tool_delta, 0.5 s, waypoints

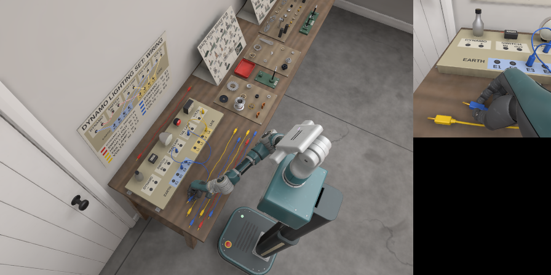R -49 1488 421, -39 83 -41, -76 -4 65, 1, tips 15 34 124, 16 57 126, 6 44 65, -10 41 59, -22 41 53. Base. Camera 1482, 2 89 46, 100 -2 0

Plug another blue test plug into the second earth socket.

R516527447492459451499t501507498i501493498m500500500r500499501l500500500 B500500500
